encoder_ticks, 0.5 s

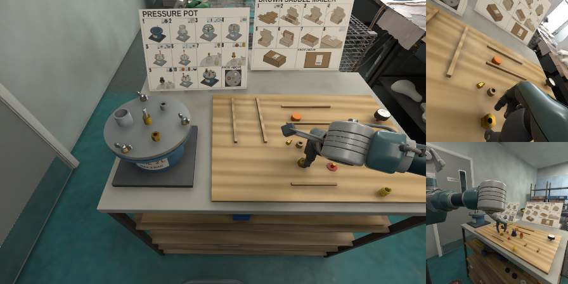R joints 106 75 -123 131 43 -71 92, 453 -277 52, 0 0 -100, 92 -40 -1, 22, tips 15 21 124, 15 73 126, 6 43 74, -10 40 66, -22 39 59. Torso joints 653. Base. Head 0 52. Camera 128 -5 537, 62 0 -79, 0 -100 0
3255,2903,643,3539,2532,1241,3089,22,15,21,124,15,73,126,6,43,74,-10,40,66,-22,39,59,653,0,0,2048,2048,2636

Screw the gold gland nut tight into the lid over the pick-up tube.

3228,2898,636,3529,2503,1258,3106,23,15,20,124,14,73,126,6,43,74,-10,40,65,-21,39,59,653,0,0,2048,2048,2636
